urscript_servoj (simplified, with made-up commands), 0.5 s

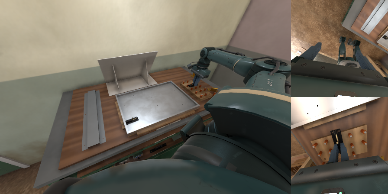R joints 99 91 -104 63 92 -85 -99, 325 -696 90, 1 0 -100, 95 -32 1, 9. L joints 151 55 -113 110 -49 105 -126, 333 249 372, 0 0 -100, 0 -100 0, 110. Torso joints 387. Base. Head -39 42. Camera 94 -53 482, 58 -47 -67, -63 -78 0
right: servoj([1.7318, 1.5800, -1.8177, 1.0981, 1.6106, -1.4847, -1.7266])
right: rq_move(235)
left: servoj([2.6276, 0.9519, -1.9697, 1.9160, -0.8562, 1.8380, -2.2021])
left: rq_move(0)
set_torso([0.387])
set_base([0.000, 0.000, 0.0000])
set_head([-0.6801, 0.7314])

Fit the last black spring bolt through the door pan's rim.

right: servoj([1.7092, 1.7826, -1.7568, 1.7289, 1.5363, -1.5152, -1.3355])
right: rq_move(255)
set_base([0.000, 0.000, 0.0001])
set_head([-0.6782, 0.7293])
